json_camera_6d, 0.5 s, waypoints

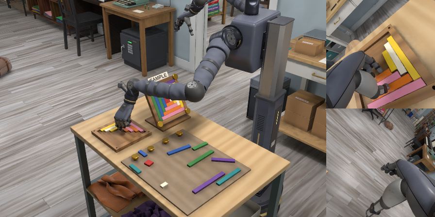R 120 -448 2047, 2 86 51, -76 -32 57, 96, tips 15 -12 123, 21 106 124, 4 106 125, -13 107 122, -28 104 102. L -189 91 1757, 17 77 61, 72 -52 47, 18, tips 15 -24 124, 15 -70 125, 6 -43 72, -10 -41 63, -21 -39 57. Base. Camera 992, -2 -86 -51
{"right": {"position": [0.120, -0.448, 2.047], "rotation": [-0.649, 0.396, -0.650, -0.761, -0.315, 0.568], "gripper": 0.096, "thumb": [0.015, -0.012, 0.123], "index": [0.021, 0.106, 0.124], "middle": [0.004, 0.106, 0.125], "ring": [-0.013, 0.107, 0.122], "little": [-0.028, 0.104, 0.102]}, "left": {"position": [-0.189, 0.091, 1.757], "rotation": [-0.679, -0.359, 0.641, 0.715, -0.522, 0.465], "gripper": 0.018, "thumb": [0.015, -0.024, 0.124], "index": [0.015, -0.070, 0.125], "middle": [0.006, -0.043, 0.072], "ring": [-0.010, -0.041, 0.063], "little": [-0.021, -0.039, 0.057]}, "base": [0.000, 0.000, 0.000]}

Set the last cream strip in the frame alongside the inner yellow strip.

{"right": {"position": [0.120, -0.448, 2.047], "rotation": [-0.649, 0.396, -0.650, -0.761, -0.315, 0.568], "gripper": 0.096, "thumb": [0.015, -0.012, 0.123], "index": [0.021, 0.106, 0.124], "middle": [0.004, 0.106, 0.125], "ring": [-0.013, 0.107, 0.122], "little": [-0.028, 0.104, 0.102]}, "left": {"position": [-0.188, 0.072, 1.739], "rotation": [-0.692, -0.351, 0.631, 0.703, -0.528, 0.477], "gripper": 0.018, "thumb": [0.015, -0.023, 0.124], "index": [0.015, -0.070, 0.125], "middle": [0.006, -0.043, 0.074], "ring": [-0.010, -0.040, 0.066], "little": [-0.021, -0.039, 0.059]}, "base": [0.000, 0.000, 0.000]}
